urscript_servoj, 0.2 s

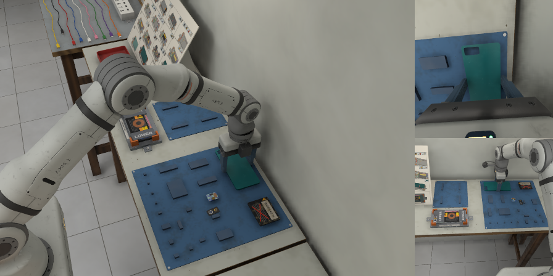R joints -13 49 80 0 51 -78, 678 145 16, -1 0 -100, 100 3 -1, 76. Torso joints 440. Camera 291 -598 965, 26 66 -71, 94 -35 2
servoj([-0.2312, 0.8489, 1.4030, -0.0011, 0.8967, -1.3700])
rq_move(79)
set_torso([0.440])

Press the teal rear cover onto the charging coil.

rq_move(100)
